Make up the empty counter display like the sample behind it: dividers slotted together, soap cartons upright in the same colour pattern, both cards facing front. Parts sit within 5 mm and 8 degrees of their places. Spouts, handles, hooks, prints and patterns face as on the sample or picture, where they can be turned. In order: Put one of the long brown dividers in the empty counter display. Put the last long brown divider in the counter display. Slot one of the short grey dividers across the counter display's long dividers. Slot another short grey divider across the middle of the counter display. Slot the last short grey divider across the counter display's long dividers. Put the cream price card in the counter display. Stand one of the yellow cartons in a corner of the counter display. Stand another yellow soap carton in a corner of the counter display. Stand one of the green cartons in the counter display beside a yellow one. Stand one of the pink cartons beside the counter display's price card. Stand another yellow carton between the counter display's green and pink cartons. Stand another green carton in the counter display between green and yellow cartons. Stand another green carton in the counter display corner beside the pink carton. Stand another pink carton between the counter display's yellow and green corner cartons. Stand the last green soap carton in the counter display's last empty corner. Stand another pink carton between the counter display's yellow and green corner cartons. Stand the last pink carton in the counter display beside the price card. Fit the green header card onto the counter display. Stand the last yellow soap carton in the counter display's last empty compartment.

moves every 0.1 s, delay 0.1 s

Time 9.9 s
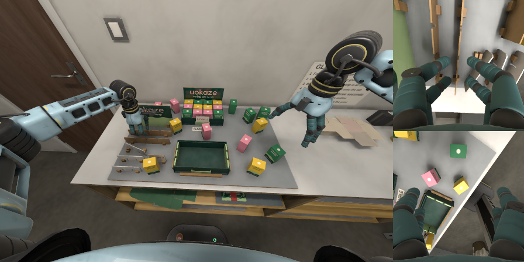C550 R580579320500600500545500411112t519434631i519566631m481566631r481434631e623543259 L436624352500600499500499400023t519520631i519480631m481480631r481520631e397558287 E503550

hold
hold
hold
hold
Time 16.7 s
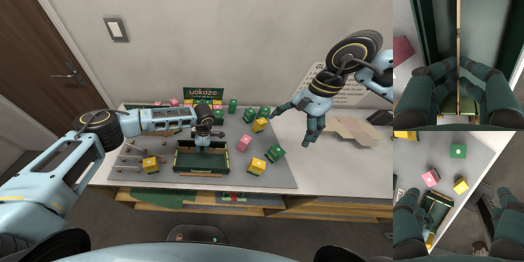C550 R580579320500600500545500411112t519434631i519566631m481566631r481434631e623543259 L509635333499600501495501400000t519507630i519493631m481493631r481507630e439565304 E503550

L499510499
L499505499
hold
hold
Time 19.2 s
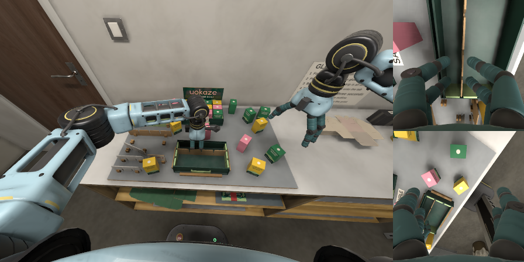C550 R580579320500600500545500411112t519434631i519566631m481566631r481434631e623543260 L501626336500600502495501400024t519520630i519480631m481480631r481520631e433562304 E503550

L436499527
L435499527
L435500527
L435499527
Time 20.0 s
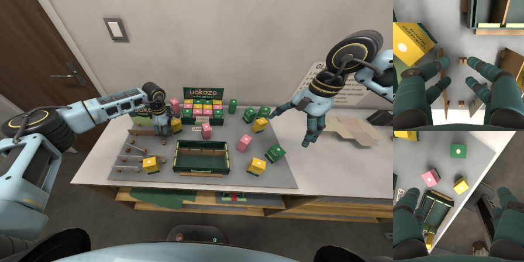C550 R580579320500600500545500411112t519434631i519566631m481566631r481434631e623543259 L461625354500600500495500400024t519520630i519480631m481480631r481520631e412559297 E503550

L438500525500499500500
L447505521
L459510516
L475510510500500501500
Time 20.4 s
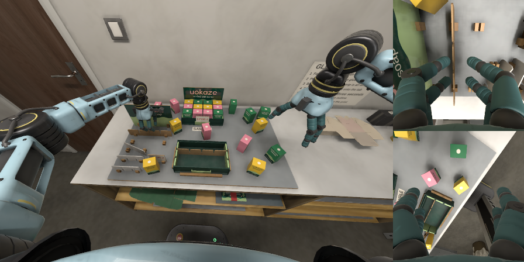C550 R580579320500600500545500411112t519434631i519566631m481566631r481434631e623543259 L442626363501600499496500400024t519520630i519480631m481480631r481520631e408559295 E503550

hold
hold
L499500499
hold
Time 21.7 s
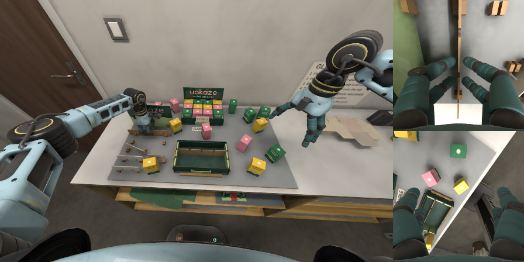C550 R580579320500600500545500411112t519434631i519566631m481566631r481434631e623543259 L437638365500600500496500400009t519514630i519488631m481487631r481513631e411564295 E503550

Lt500497500m500504500r500496500
Lt500502500i500505500m500504500r500496500
L500498498i500504500m500504500r500496500
L500495498t500503501i500499500m500504500r500501500
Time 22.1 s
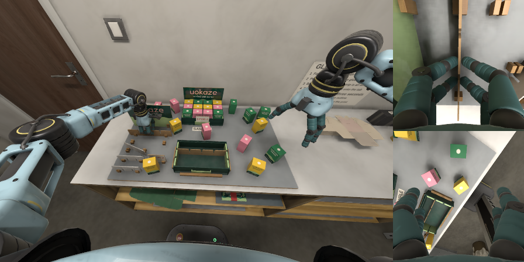C550 R580579320500600500545500411112t519434631i519566631m481566631r481434631e623543259 L437639365500600500496500400004t519513630i519493631m481491631r481509631e411565295 E503550

L500486499t500499500i500502499m500501500r500498499
L500475499t500495499i500508496m500506497r500492496
L500460499t500491497i500514494m500511494r500486494
L501448498t500491496i500516492m500514492r500483492
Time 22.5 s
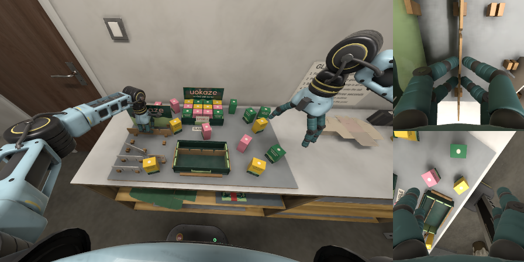C550 R580579320500600500545500411112t519434631i519566631m481566631r481434631e623543259 L438634365500600500496500400001t519512630i519495631m481494631r481509631e410563295 E503550

L506444494i500513493
L514447489
L529463480
L543480472
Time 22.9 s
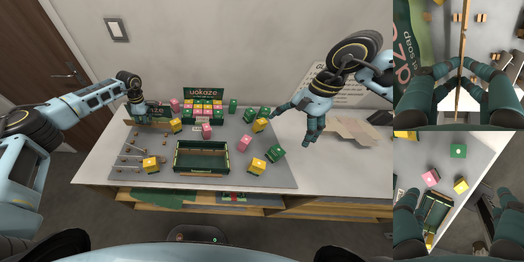C550 R580579320500600500545500411112t519434631i519566631m481566631r481434631e623543259 L440617363500600501496501400000t519511630i519497630m481494630r481508631e407557294 E503550

L553493466e504496503
L557498464e508498505
L559500463e511498507
L559500463
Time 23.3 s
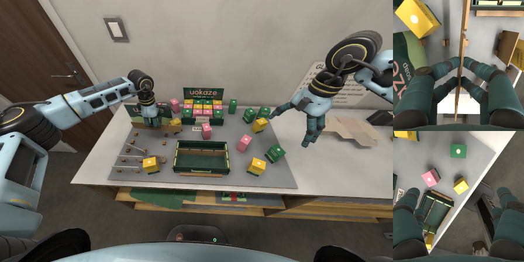C550 R580580320500600500545500411112t519434631i519566631m481566631r481434631e623543259 L456614353499600501496501400000t519511630i519497630m481494630r481508631e407555294 E503550

L559500462
L558499462
L558500462
L558500463
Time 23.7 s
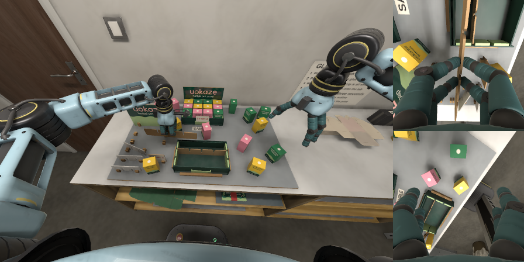C550 R580579320500600500545500411112t519434631i519566631m481566631r481434631e623543260 L475613342499600501496501400000t519511630i519497630m481494630r481508631e412554297 E503550

L558500463499500499500
L558500463
L557504464
L553510466
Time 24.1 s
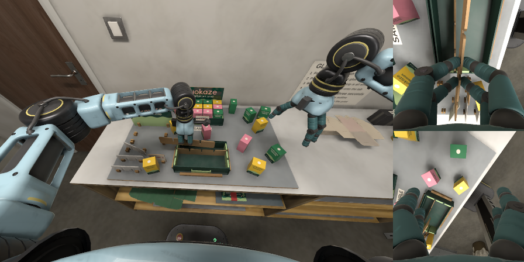C550 R580579320500600500545500411112t519434631i519566631m481566631r481434631e623543260 L494614330499600500496500400000t519511630i519497630m481494630r481508631e422555302 E503550

L540520473
L525527482
L511524490
L503514496
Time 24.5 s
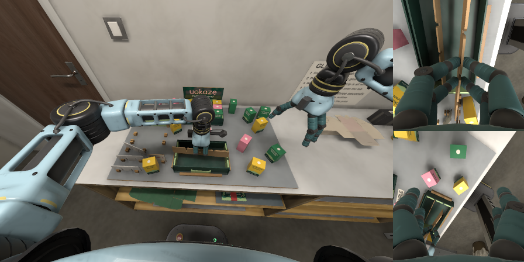C550 R580579320500600500545500411112t519434631i519566631m481566631r481434631e623543260 L507620322499600500496500400000t519511630i519497630m481494630r481508631e432558304 E503550

hold
hold
hold
L501503501498497501500
L502507503496494501500
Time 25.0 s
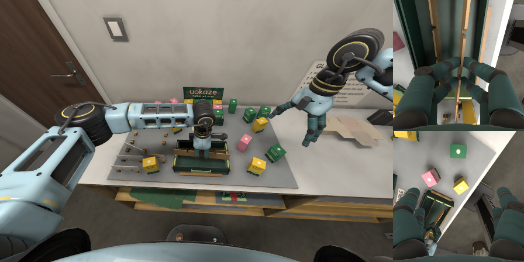C550 R580579320500600500545500411112t519434631i519566631m481566631r481434631e623543260 L508622322500600500496500400000t519511630i519497630m481494630r481508631e434560304 E503550

L501509503496494501500
L500509501
L499508499
L499509499
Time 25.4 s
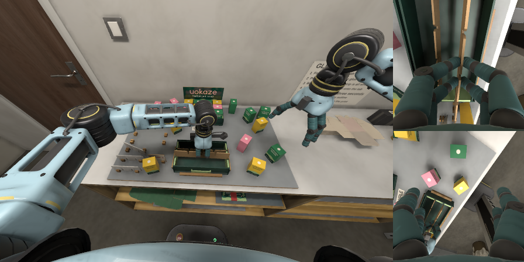C550 R580579320500600500545500411112t519434631i519566631m481566631r481434631e623543260 L508625323499600496501496400000t519511630i519497630m481494630r481508631e436561304 E503550

L499511499
L499515499
L499517499
L499519499
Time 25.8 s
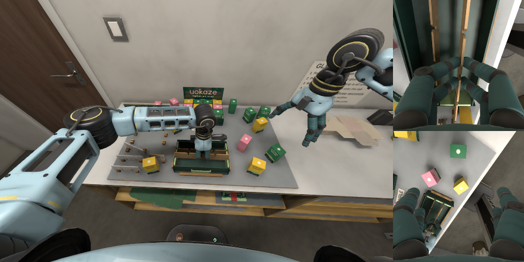C550 R580579320500600500545500411112t519434631i519566631m481566631r481434631e623543260 L508629323499600496502496400000t519511630i519497630m481494630r481508631e436563304 E503550

L499519499i500511494r500484492
L499518499
L499514499
L499510499
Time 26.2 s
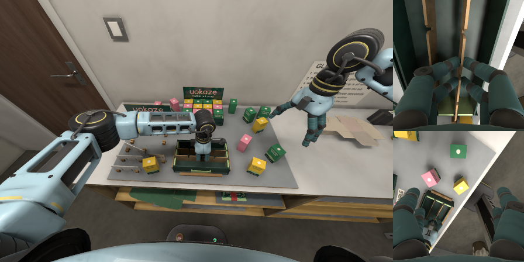C550 R580579320500600500545500411112t519434631i519566631m481566631r481434631e623543260 L508635323499600496502496400000t519511630i519496630m481494630r481508631e437566303 E503550

hold
L499502499
hold
hold
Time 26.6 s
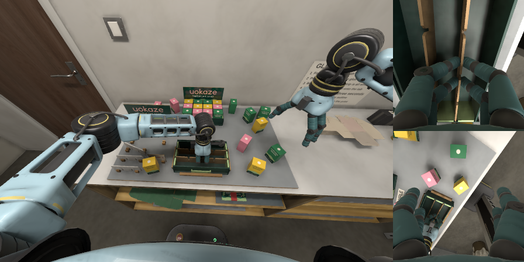C550 R580579320500600500545500411112t519434631i519566631m481566631r481434631e623543260 L508638323499600496502496400000t519511630i519496630m481494630r481508631e437567303 E503550

Lt500495498i500509496m500510495r500488494
Lt500498499i500503498m500504498r500496498
Lt500501500i500499500m500499500r500501500
Lt500503500i500497500m500497500r500503500
Lt500505500i500495500m500495500r500505500
Lt500510501i500485500m500487500r500511500
Lt500507501m500489501
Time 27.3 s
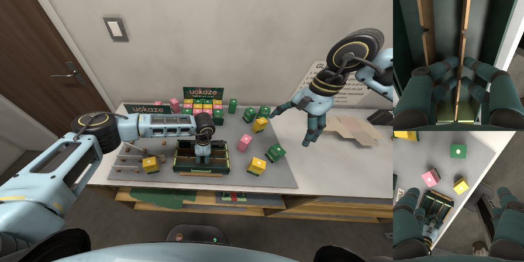C550 R580579320500600500545500411112t519434631i519566631m481566631r481434631e623543260 L508638323499600496502496400006t519515630i519492630m481490630r481512631e437567303 E503550

Lt500503501i500490501r500507500
L499499499
L499498499
L499495499
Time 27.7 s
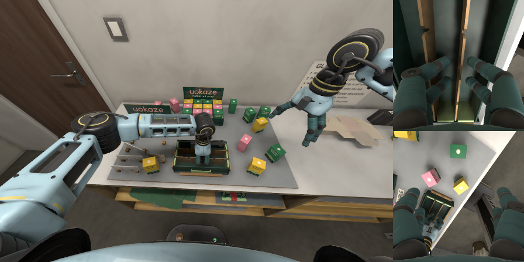C550 R580579320500600500545500411112t519434631i519566631m481566631r481434631e623543260 L508638322499600496502496400023t519520631i519481631m481481631r481520631e437567303 E503550

L499487499
L498477499
L494464498
L486455497
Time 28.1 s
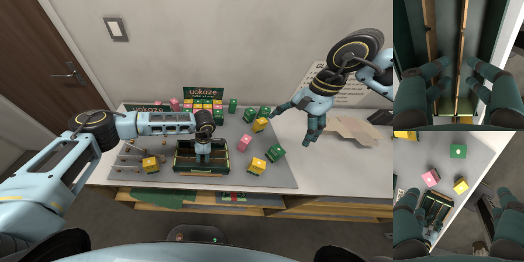C550 R580579320500600500545500411112t519434631i519566631m481566631r481434631e623543260 L508633322499600496501496400023t519520631i519480631m481480631r481520631e436565303 E503550

L469459495
L453470493501501500500
L440484491
L434493490501502500500
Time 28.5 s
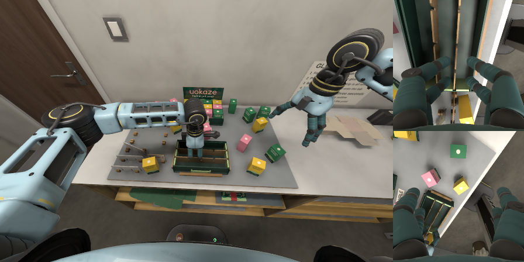C550 R580579320500600500545500411112t519434631i519566631m481566631r481434631e623543260 L498621321499600497501497400023t519520631i519480631m481480631r481520631e427559303 E503550

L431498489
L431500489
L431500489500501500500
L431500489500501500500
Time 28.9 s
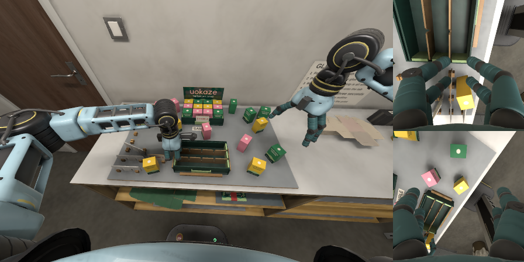C550 R580579320500600500545500411112t519434631i519566631m481566631r481434631e623543260 L477620318500600498499498400023t519520631i519480631m481480631r481520631e408558295 E503550

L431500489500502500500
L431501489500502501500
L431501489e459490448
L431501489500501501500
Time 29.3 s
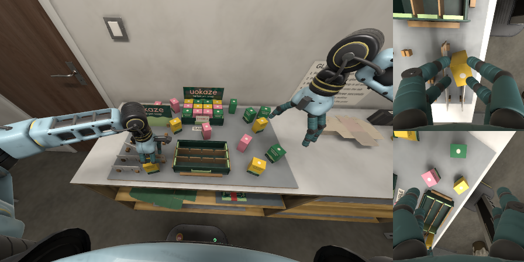C550 R580579320500600500545500411112t519434631i519566631m481566631r481434631e623543260 L456620315500600499497499400023t519520631i519480631m481480631r481520631e391556280 E503550

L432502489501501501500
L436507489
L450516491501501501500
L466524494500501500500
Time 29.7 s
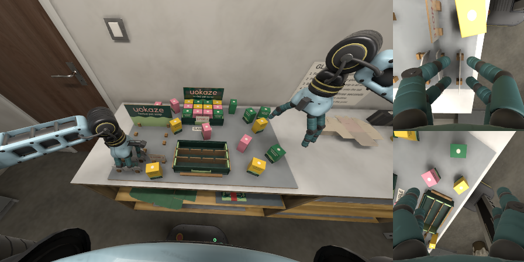C550 R580579320500600500545500411112t519434631i519566631m481566631r481434631e623543260 L434622312500600500496500400023t519520631i519480631m481480631r481520631e380554263 E503550

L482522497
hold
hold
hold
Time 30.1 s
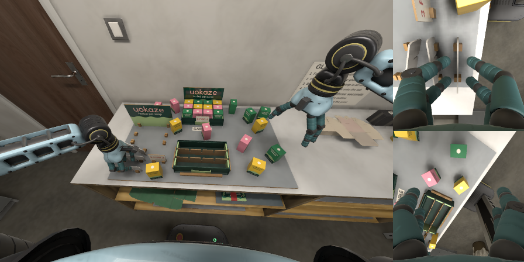C550 R580579320500600500545500411112t519434631i519566631m481566631r481434631e623543260 L428628311500600499495499400023t519520631i519480631m481480631r481520631e378554256 E503550

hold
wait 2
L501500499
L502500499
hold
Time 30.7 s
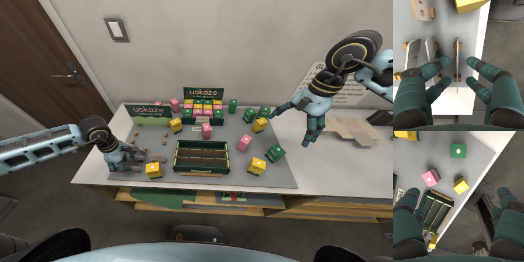C550 R580579320500600500545500411112t519434631i519566631m481566631r481434631e623543260 L428628311500600500496500400023t519520631i519480631m481480631r481520631e378554256 E503550

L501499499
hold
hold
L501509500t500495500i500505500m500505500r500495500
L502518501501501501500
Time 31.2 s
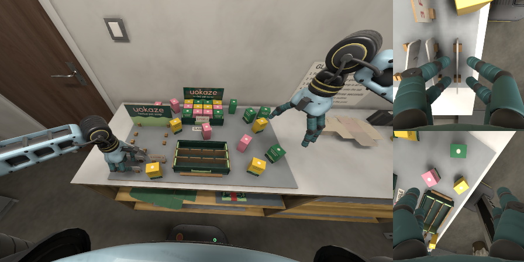C550 R580579320500600500545500411112t519434631i519566631m481566631r481434631e623543260 L428628311500600500496500400023t519520631i519480631m481480631r481520631e378554257 E503550

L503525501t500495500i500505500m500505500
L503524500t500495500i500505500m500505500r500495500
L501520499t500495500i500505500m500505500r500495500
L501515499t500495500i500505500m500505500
